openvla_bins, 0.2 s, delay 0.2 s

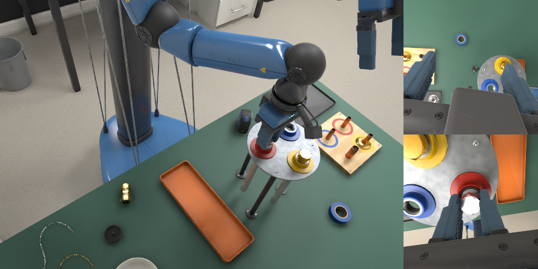R 153 10 740, -12 60 79, -78 44 -44, 27. L 363 -157 635, 20 90 39, -84 36 -40, 94. Base. Camera 859, 12 -60 -79

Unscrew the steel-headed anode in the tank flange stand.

128 127 128 127 132 133 105 128 128 128 128 128 128 255 128 128 128
